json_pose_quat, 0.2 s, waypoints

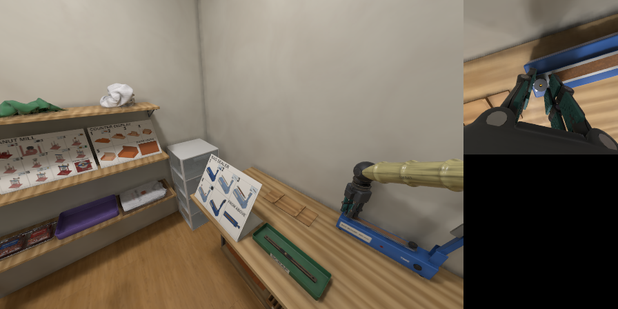R 913 -178 106, 3 -2 -100, -80 -59 -1, 27. Camera 130 46 688, 78 45 -43, 50 -87 0
{"arm": {"position": [0.913, -0.178, 0.106], "rotation": [0.002, 0.892, -0.451, 0.020], "gripper": 0.027}}

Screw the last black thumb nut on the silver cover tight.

{"arm": {"rotation": [0.007, 0.966, -0.256, 0.018], "gripper": 0.032}}
